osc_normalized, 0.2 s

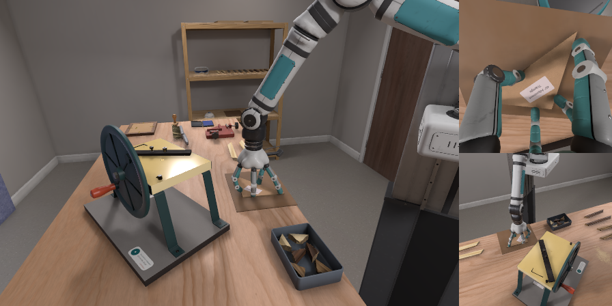R 155 -538 22, 0 0 -100, 100 -5 0, 71, tips 0 -42 146, 93 -30 144, 26 35 146, -26 36 146, -90 -30 145. Camera 832 -150 498, -74 -53 -41, -58 82 -1

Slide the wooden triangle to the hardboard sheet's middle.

[0.000, 0.000, 0.000, 0.000, 0.000, 0.000, 0.14, 0.000, -0.034, 0.007, 0.051, -0.019, -0.032, 0.014, 0.026, 0.009, -0.021, 0.028, 0.010, -0.053, -0.013, -0.032]
